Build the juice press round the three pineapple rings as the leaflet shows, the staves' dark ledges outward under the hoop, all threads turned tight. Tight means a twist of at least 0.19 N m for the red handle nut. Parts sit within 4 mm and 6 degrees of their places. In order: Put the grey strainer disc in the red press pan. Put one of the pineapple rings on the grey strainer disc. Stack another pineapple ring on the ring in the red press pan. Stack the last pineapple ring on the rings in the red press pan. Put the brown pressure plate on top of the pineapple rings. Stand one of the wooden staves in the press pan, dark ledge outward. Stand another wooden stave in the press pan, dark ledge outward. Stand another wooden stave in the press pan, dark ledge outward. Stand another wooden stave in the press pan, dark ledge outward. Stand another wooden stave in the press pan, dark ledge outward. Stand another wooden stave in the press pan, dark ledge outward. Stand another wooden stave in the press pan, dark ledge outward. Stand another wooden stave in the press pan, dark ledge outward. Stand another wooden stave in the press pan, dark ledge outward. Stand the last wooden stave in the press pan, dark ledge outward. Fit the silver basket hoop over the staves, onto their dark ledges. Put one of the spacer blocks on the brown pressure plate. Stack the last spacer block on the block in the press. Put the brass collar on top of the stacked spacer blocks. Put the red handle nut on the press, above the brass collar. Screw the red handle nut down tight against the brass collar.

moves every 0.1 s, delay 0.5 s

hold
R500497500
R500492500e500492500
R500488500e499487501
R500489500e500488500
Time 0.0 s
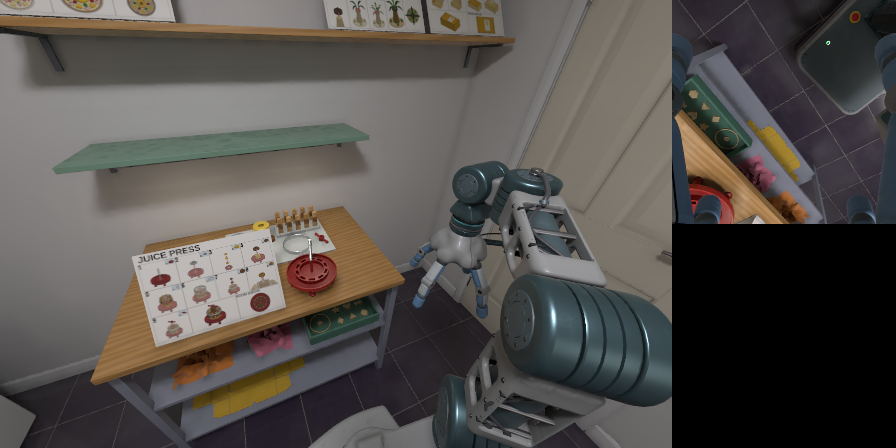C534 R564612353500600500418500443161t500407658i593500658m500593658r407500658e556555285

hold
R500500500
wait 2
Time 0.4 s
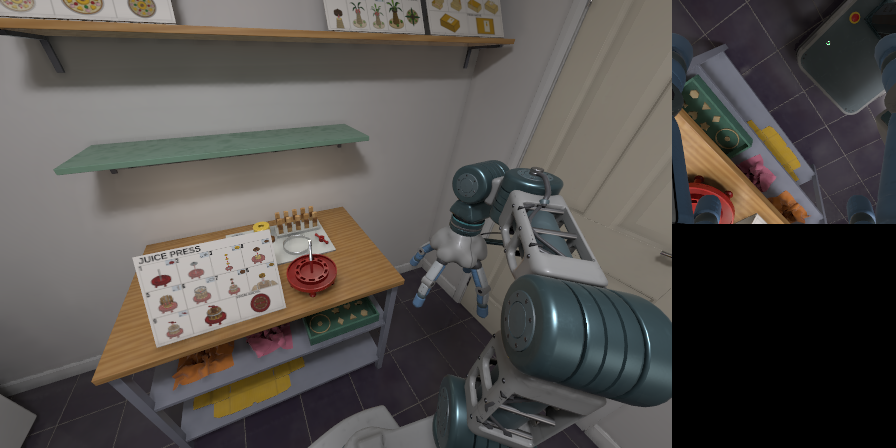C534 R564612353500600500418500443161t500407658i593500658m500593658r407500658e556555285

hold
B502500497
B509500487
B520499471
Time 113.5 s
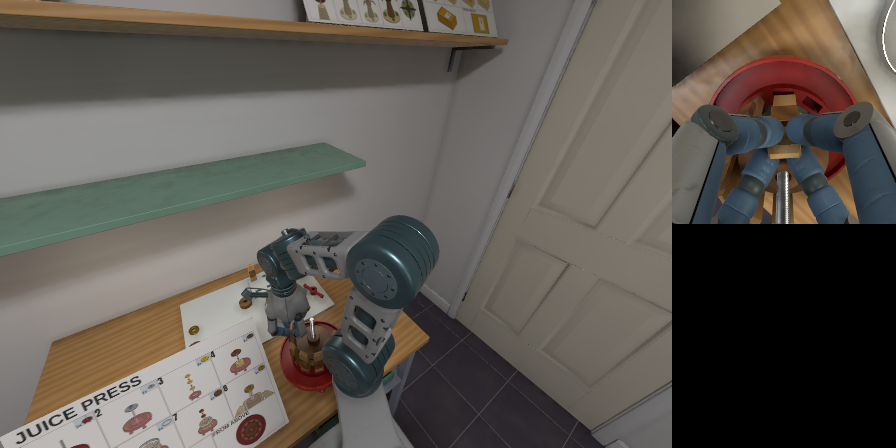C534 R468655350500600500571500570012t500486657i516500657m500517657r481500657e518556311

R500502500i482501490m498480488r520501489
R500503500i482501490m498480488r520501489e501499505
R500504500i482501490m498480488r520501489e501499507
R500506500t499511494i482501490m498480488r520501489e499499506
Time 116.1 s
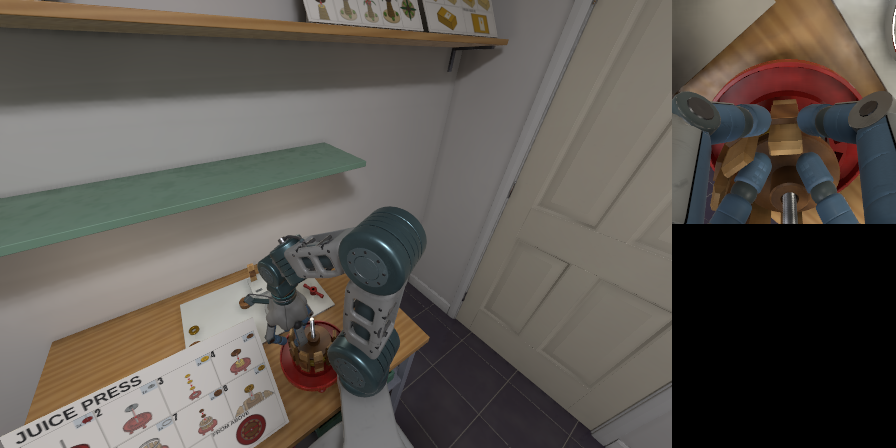C534 R468661350501600500576499565035t500473657i526500657m500527657r473500657e517555315

R487495532500482499500
R482500542500473500500
R479507550500466500500
R478513555501461501500
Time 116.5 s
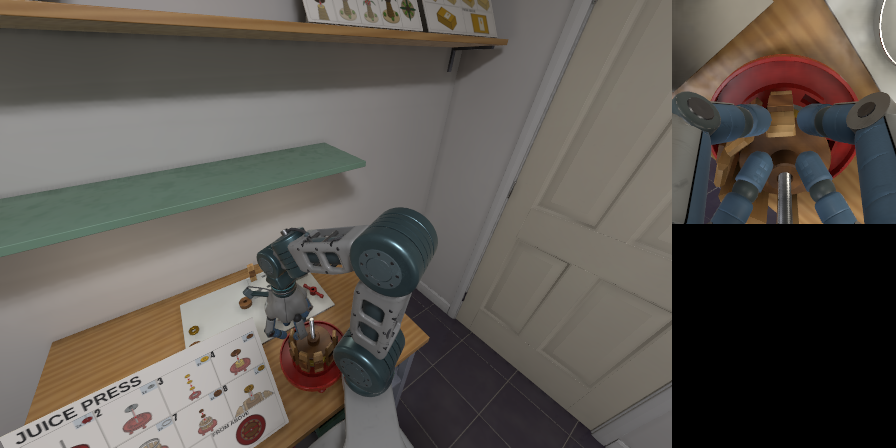C534 R467654352501600500574500567034t500473657i527500658m500526658r474500657e519555316

R477517557501458501500
R477518557502458502500
R477518557503458502500
R477517557503458501500
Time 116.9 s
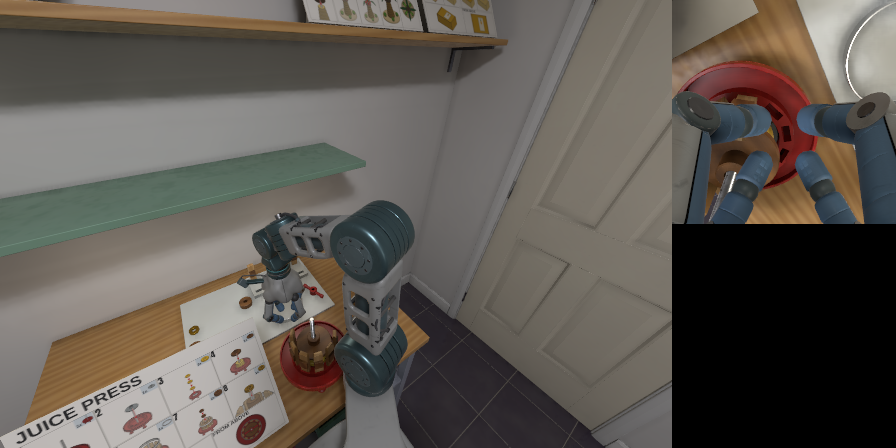C534 R461653367502600499549500587034t500473657i527500658m500526658r474500658e507557327

R477514556503458501500
R478511555503459501500
R479502554504459501500
R479494553505460501500
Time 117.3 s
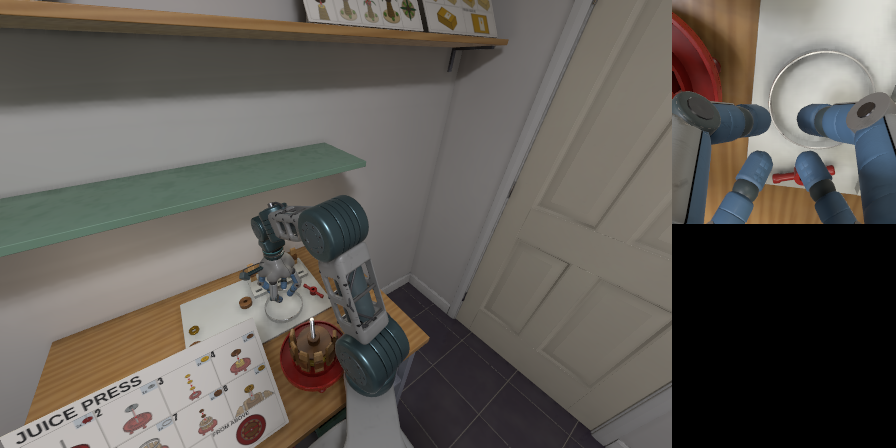C534 R452659388501600500497500600034t500473657i527500658m500526658r474500658e496563340

R480490550507463501500
R483489545509467502500
R487493534509474502500
R491497523507483501500
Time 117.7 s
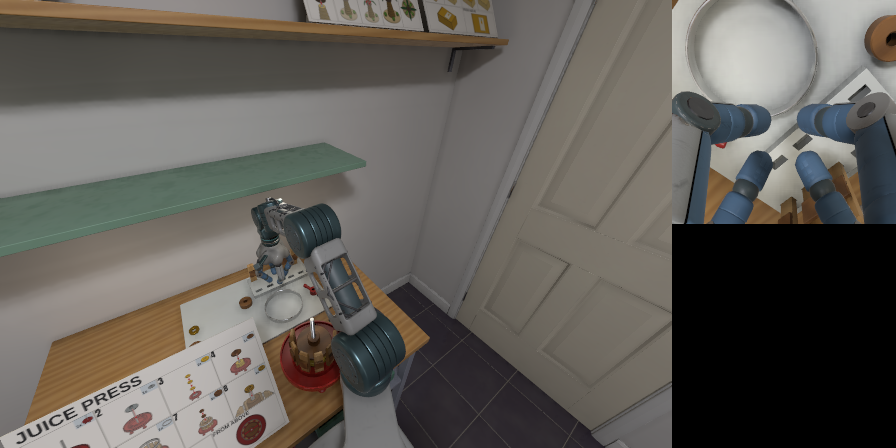C534 R441665415498600502433497575034t500473657i527500658m500526658r474500658e482581360

R494499511504491501500
hold
R500499501501500500500
hold
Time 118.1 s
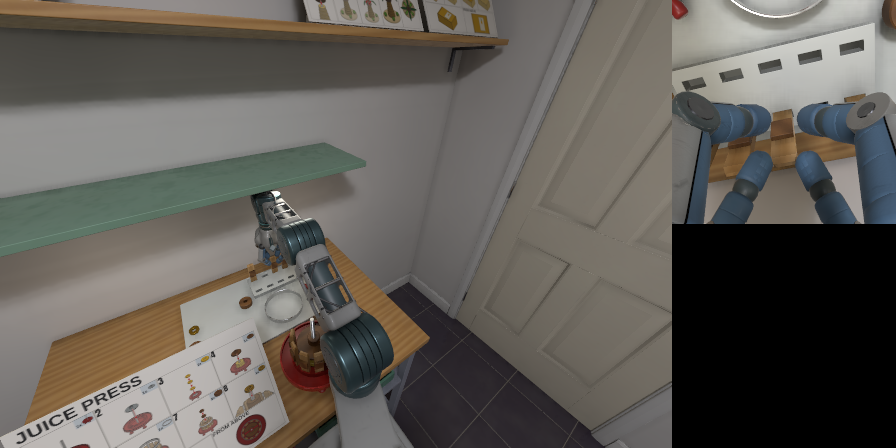C534 R434662433494600508407492535034t500473657i527500658m500526658r474500658e477593367

hold
R499505500
R500510500
R499514500
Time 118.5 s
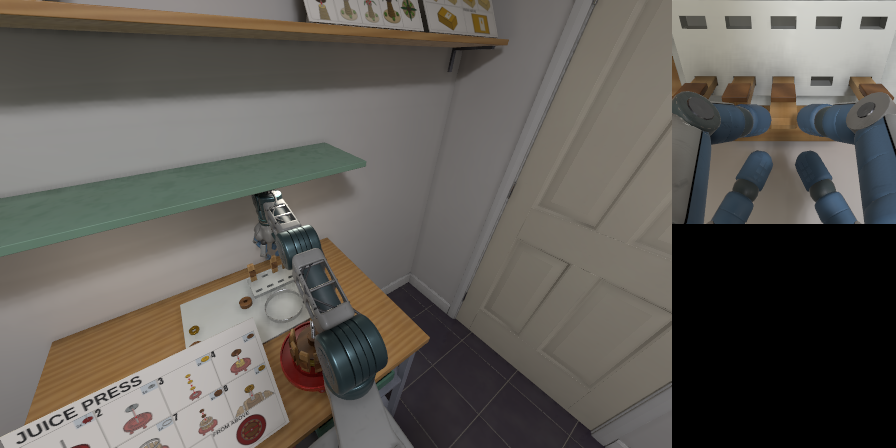C534 R431661439491599513402489518034t500473657i527500658m500526658r474500658e474598369

R500514500
R500513500
R500511500t500504501i494500500m500494500r506500500
R499507500
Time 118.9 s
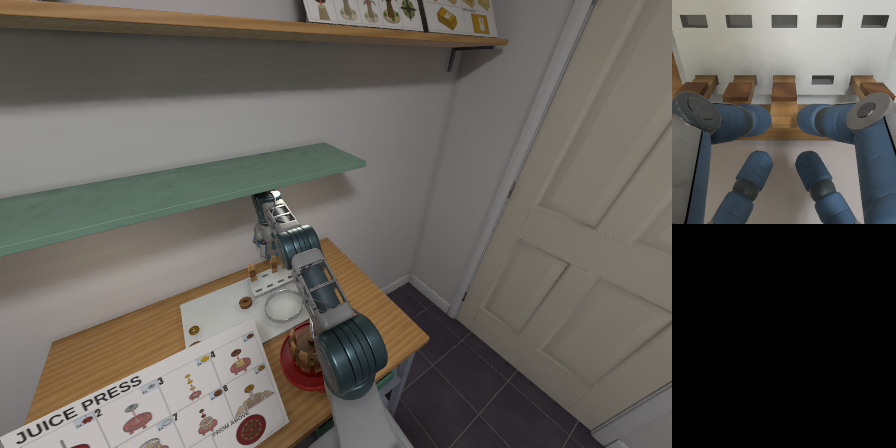C534 R431662439491599513402489519034t500473657i527500658m500526658r474500658e474599369

Rt500505500i494500500m500494500r506500500
R500500500t500506500i494500500m500494500r506500500
Rt500506500i494500500m500494500r506500500
Rt500506500i494500500m500494500r506500500
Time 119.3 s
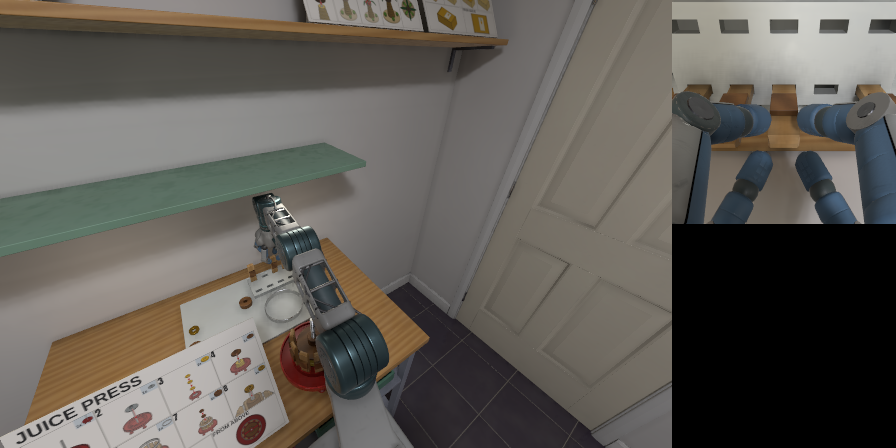C534 R431668439492599513402489519034t500474657i527500658m500526658r474500658e474600369

Rt500503498i494500497m500494497r506500497
Rt500508495i486500492m500486492r514500492
Rt500513492i479500487m500479487r521500487
Rt500514492i479500487r521500487
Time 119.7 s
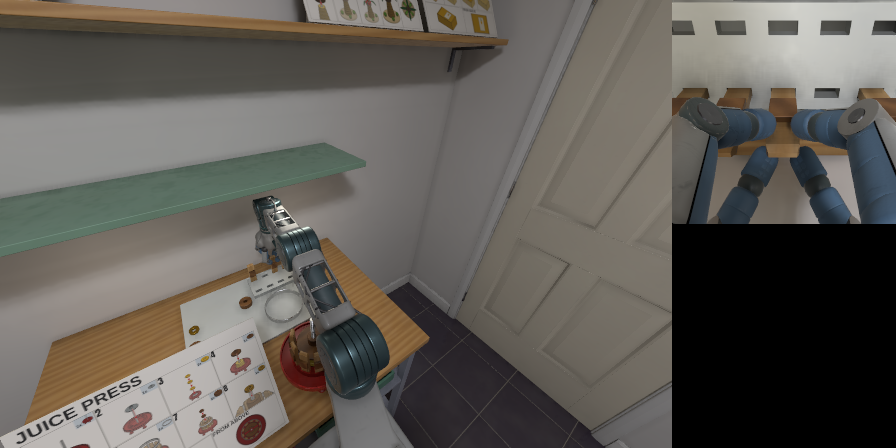C534 R431669439491599513402489519021t500479658i520500658m500520658r481500658e474600370

R500498500t500512493i480500488m500480488
R500492500t500512494r520500488
R501485500
R502482499500498501500
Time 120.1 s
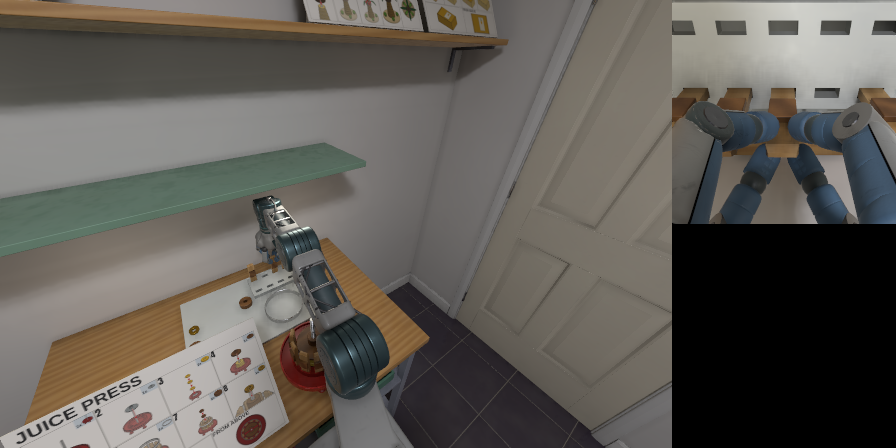C534 R431669439492599513402489519015t500482657i517500658m500517658r483500658e474600369

R505484497500496503500
R513491492501490506500e533477497
R521497485502484509500
R530499473503479509500
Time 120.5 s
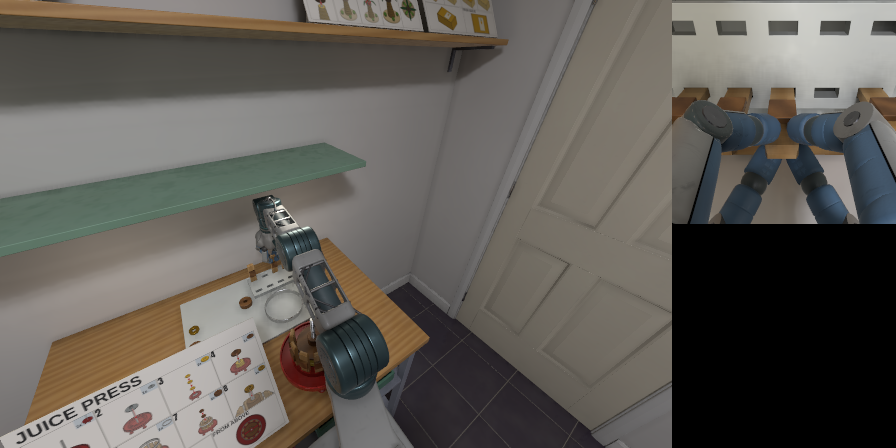C534 R431667439492599513402489519014t500483656i517500657m500516657r484500657e475599369

R535499462503475507500
R538496454503473502500
R540493450503473497500
R540492448502472494500
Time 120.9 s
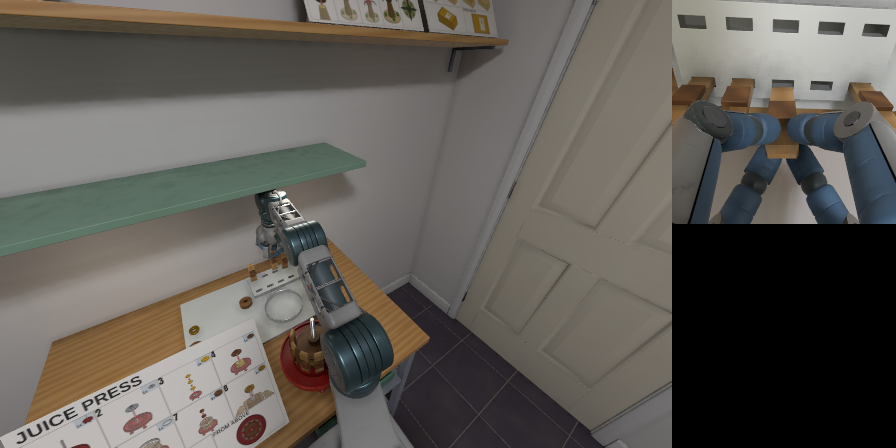C534 R435662437485598513402483508014t500483656i517500657m500516657r484500657e487590368

R540492448501472493500
R540492449501472493500
R540492448501472493500
R540492448501472493500
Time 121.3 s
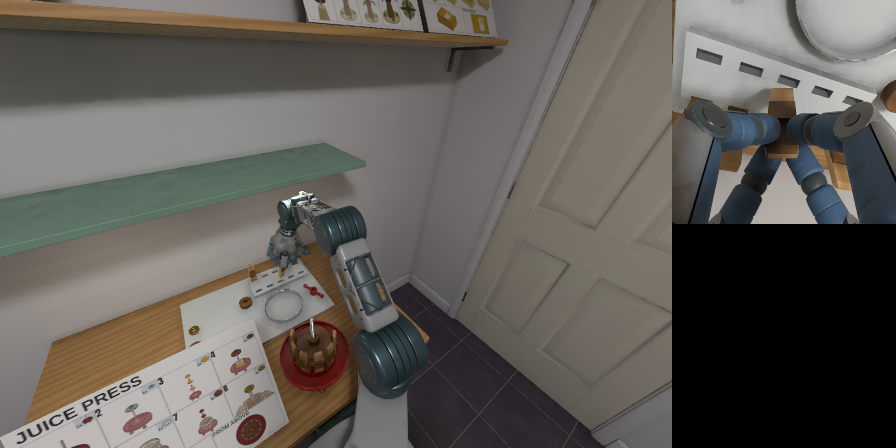C534 R449661421474596511407478471014t500483656i517500657m500516657r484500657e506574355

R540492449500472494500e532487462
R539492448499472494500
R538493448499473495500
R532497452498476496500
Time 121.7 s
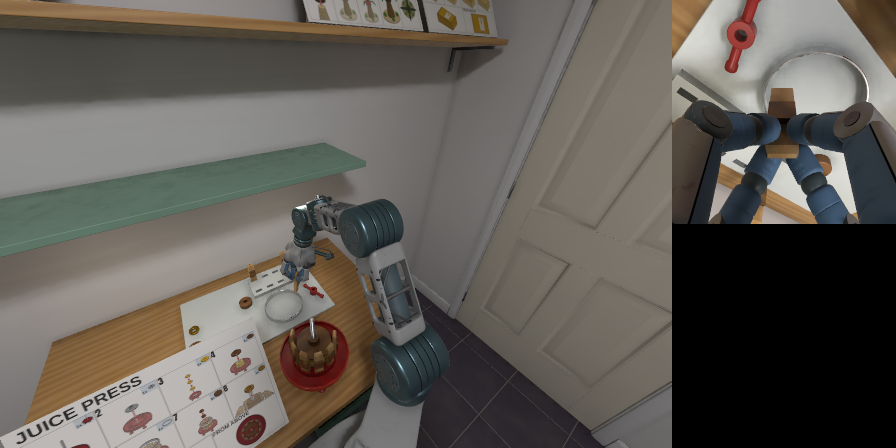C534 R467658399480598505425488436014t500483656i517500657m500516657r484500657e520564340

R526500458497479497500
R517503468497484498500
R509505477498490499500
R503504487
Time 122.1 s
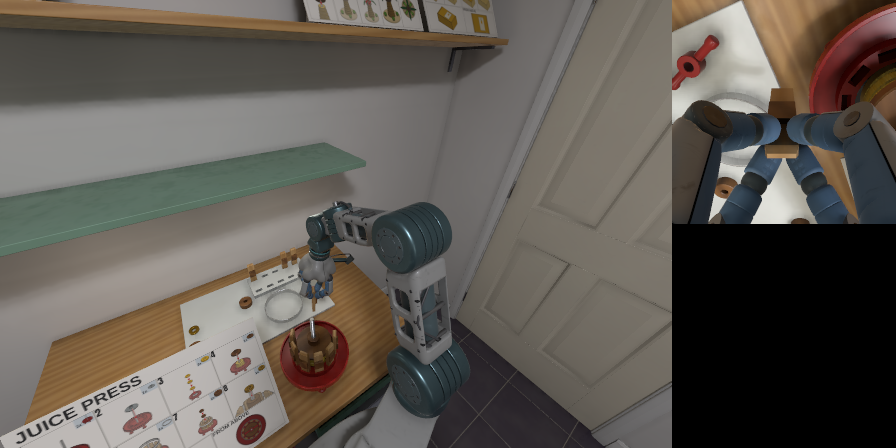C534 R484654377487599500456494410014t500483656i517500657m500516657r484500657e533558323

R501501496499499500500
hold
hold
R501501499
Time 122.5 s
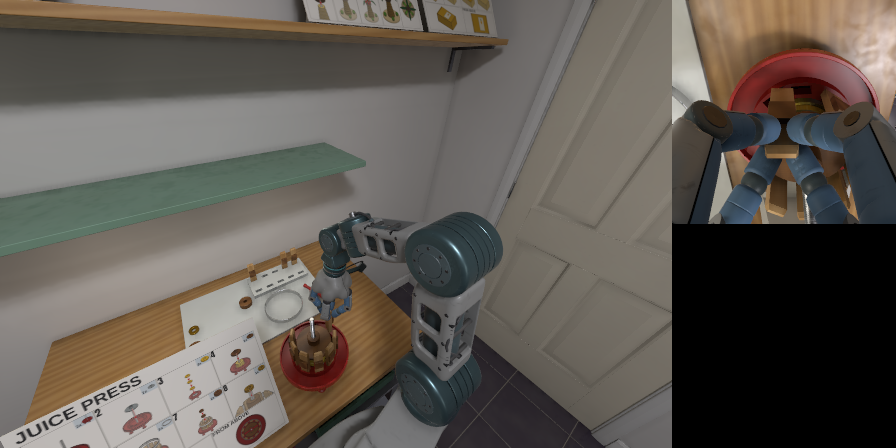C534 R494654361491599495481493402014t500483656i517500657m500516657r484500657e540556314

R501503498500499499500
R501504499
R500504499
R500504500
